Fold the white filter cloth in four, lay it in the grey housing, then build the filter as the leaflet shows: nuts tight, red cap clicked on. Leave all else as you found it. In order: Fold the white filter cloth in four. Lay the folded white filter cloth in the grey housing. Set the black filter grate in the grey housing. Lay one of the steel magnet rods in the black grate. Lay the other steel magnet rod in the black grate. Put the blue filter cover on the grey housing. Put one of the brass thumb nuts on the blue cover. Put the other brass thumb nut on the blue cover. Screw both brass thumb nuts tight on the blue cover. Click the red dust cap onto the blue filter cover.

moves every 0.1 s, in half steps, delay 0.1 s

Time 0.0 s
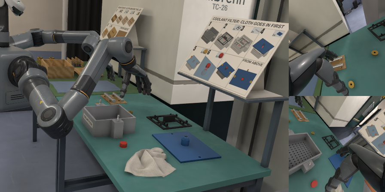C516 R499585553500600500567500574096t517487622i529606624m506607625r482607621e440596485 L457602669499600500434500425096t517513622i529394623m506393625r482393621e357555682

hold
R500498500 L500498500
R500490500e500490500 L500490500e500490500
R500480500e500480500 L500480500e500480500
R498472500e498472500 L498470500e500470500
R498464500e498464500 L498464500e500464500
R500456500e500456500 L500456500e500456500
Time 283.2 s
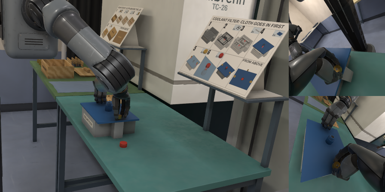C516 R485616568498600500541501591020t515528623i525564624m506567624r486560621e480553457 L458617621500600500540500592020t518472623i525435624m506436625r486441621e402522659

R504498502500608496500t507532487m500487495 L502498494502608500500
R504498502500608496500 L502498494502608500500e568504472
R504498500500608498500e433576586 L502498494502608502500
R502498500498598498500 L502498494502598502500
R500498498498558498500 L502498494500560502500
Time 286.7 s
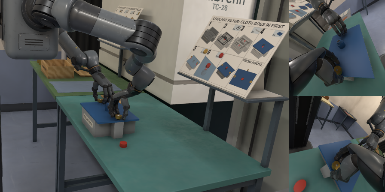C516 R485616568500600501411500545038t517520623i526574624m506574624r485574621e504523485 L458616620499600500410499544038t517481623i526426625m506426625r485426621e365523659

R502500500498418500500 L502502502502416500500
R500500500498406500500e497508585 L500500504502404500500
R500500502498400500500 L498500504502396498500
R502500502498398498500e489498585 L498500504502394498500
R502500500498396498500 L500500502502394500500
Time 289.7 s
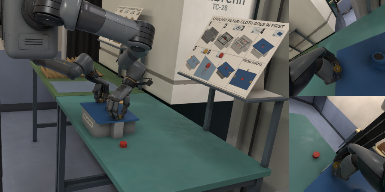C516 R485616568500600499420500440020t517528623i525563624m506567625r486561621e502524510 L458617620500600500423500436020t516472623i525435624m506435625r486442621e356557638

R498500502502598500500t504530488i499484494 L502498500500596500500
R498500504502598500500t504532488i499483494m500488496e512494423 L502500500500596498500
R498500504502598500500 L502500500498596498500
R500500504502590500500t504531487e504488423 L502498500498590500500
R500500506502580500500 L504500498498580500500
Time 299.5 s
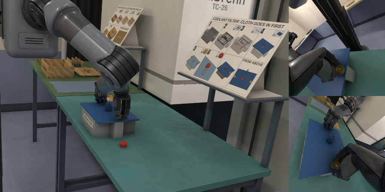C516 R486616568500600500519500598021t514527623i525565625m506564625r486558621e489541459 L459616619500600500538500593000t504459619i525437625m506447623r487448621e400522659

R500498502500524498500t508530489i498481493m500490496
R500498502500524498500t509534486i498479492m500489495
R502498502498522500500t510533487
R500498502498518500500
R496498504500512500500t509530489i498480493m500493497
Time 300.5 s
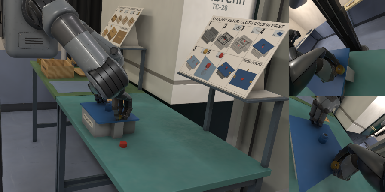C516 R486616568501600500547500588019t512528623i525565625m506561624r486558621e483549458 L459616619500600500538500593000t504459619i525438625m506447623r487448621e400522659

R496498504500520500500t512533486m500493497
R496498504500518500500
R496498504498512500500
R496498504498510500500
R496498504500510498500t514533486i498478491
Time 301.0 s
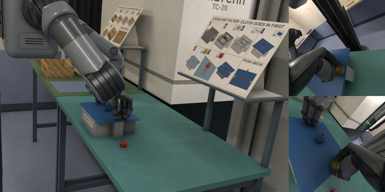C516 R486616568500600499557500582018t511528623i525565625m506561624r486558621e480553459 L459616619500600500538500593000t504459619i525438625m506447623r487448621e400522659

R496498502500498500500 L496500502500500500500
hold
Lt515474489i498524490m500508496r500502500
R496500504t515533486 L499500514t511481491m500512495
hold
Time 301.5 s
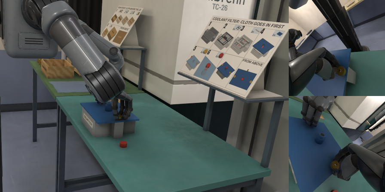C516 R486616568500600500556500583018t513529623i525565625m506561624r486558621e481552459 L459616617500600499538501593000t510449617i524444624m506442625r487449621e400522659

R496498504498504500500 Lm500514494r500501500
R496498504498510500500 Li498519492
R496498506500518500500
R496498504500520500500 Lr500501500
R496498504500518500500 Li498520491m500515493
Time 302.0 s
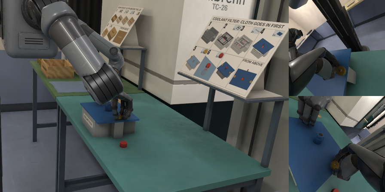C516 R487616567501600499564500577016t515529623i525566625m506558622r486558621e479554459 L459616617500600499538501593000t512448617i524445624m506442626r487450621e400522659

R493498509500512500500t513532486i498476491m500499500
Lt508485492
hold
hold
R493498511t509523492i498482494 L499496516t507486494i499518492m500514494
R495498508t503507499i499494499 L499488514t504501501i500506497m500504497r499490502
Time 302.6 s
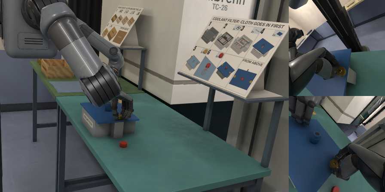C516 R487616567501600499568500574015t516530623i525566625m506557622r486558621e478556460 L459616617499600499538501593000t512448617i524445624m506442626r487451621e400522659

Rt500499500i500501500m500501500r500501500 L499462516502496498500t505526506i502484501m500490499r498476502
Rt500499500i500501500m500502500r500502500 L500440520500490498500t502537507i503471501m500478499r497466501
Rt501499499i500502500m500503500r500503500 L496448522500478500500t502538505r498475499
R496494502t502500499i500503500m500503500r500503500 L494470525500468500500t501524501i502484499m500485499r499488498
R498468496500498500500t503497500i501506500m500509501r499508500 L496486526500464500500m500491499r500495498
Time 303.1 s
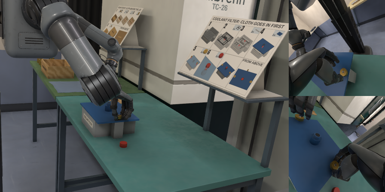C516 R487616568500600499567500574023t514525623i525569625m506560622r486561621e478556460 L458606622500600500523500597051t516487624i527417625m506420625r484417622e392515662

R503442488500494500500t503491500i501510499m500513501r499511500 L496492526498462500500r500498499
R515454459500482502500t502486500i501513499m500521501r499515500e520438450 L496494526498462500500i500499500e468478505
R522484430500468502500t500488501r499516500 L496496526500462500500
R526522420500464502500t500493501m500509501 L498494524500462500500
R524554426500468502500 L496494524500464500500
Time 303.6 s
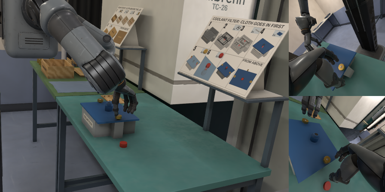C516 R491609555500600500551500586056t517511624i527583624m506582624r484581621e480540446 L457604629500600500488500599060t516492624i527415625m506415625r484415621e383510663

R519578442500476502500 L494496529500464500500
R513588461500482502500 L494496531500462500500
R507580481500490500500 L492496531500462500500
R502564494 L494496531500462500500
R500536498500500500500 L494494527500462500500
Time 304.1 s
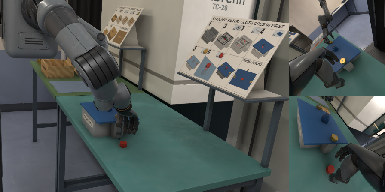C516 R494630546499600500539500592057t517510624i527583624m506583624r484583621e476542443 L456603637500600500454500589060t516492624i527415625m506415625r484415621e375506662

L494494527500462500500
L494494527500462500500
L496496526500462498500
L496496528500462498500
L496496528500464500500
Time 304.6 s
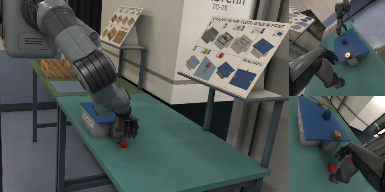C516 R494631546499600500539500592057t517510624i527583624m506583624r484583621e476543444 L455601644501600500425501567060t516492624i527415625m506415625r484415621e368501661

L496494526500462500500
L494494527500462500500
L494496529500462500500
L494496529502462500500
L494496529502462500500
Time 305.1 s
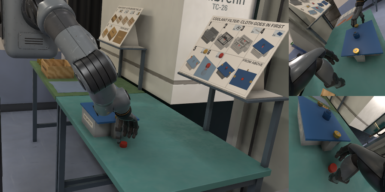C516 R494631546499600500539500592057t517510624i527583624m506583624r484583621e476543444 L453600652500600501407500536060t516492624i527415625m506415625r484415621e362497659

L496494524500464500500
L498494520500470498500
L499496514500478498500
hold
L500500504500496500500
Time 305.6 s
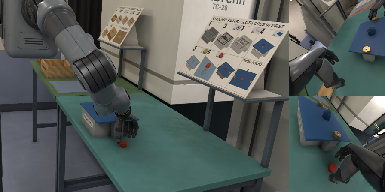C516 R494631546499600500539500592057t517510624i527583624m506583624r484583621e476543444 L453599656500600501401500514060t516492624i527415625m506415625r484415621e359496658

hold
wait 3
R502500500
R504500498
R502500498
hold
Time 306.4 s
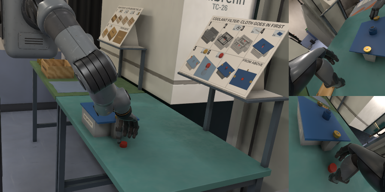C516 R494631546499600500539500592057t517510624i527583624m506583624r484583621e476543444 L453599657500600501401500513060t516492624i527415625m506415625r484415621e359496658

hold
R500502500t500506500i499495500m500495500r500495500
R502506500
R502510502i499495500
R502512502t500504499m500499500
R502512500t500501500m500499500
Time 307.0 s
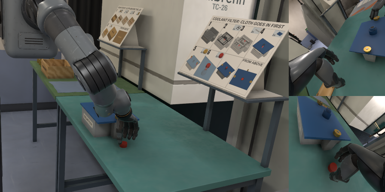C516 R494633546499600500539500592045t517516624i526578624m506578625r485578621e476544444 L453599657500600501401500513060t516492624i527415625m506415625r484415621e359496658

R502512500500500498500t500504500i500497500m500498500
R502510502t500499500i500499500m500499500
R502510502t500499500
R502510500i500501500
R500512500
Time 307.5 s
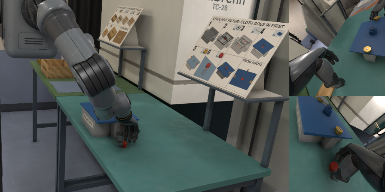C516 R495636546500600500539500592043t517517624i526576624m506577624r485578621e475546445 L453599657500600501401500513060t516492624i527415625m506415625r484415621e359496658

R500512500
R500512500
R500510500
R500510500
R500500498
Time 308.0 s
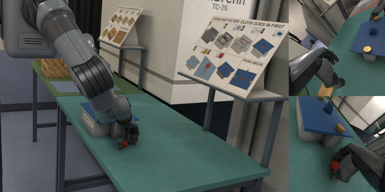C516 R495638546500600500539500592045t517515624i526577624m506577624r485578621e474547446 L453599657500600501401500513060t516492624i527415625m506415625r484415621e359496658

Rt500501500
Rt500501500
hold
hold
hold
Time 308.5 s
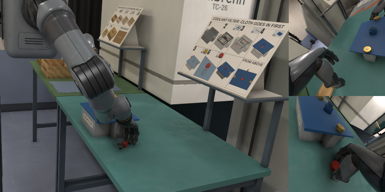C516 R495638546500600500539500592044t517516624i526577624m506577624r485578621e474547446 L453599657500600501401500513060t516492624i527415625m506415625r484415621e359496658

Rt500505500i500496500m500495500r500495500
hold
Rt500505500i500496500m500495500r500494500
Rt500504500i500496500m500495500r501494500
Rt500504500i500496500m500495500r501494500
Rt500504500i500496500m500495500r501494500
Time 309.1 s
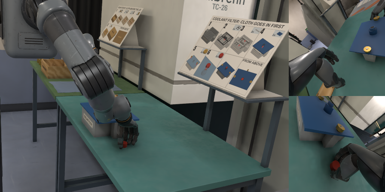C516 R495638546500600500539500592034t517521624i526572624m506570625r485571621e474547446 L453599657500600501401500513060t516492624i527415625m506415625r484415621e359496658

Rt500505500i500496500m500495500r501494500
Rt500505500i500496500m500495500r501494500
Rt500501500i500501500m500495500r501494500
Rt501505499i500499500m500499500r500498500
Rt501513497i500495499m500498499
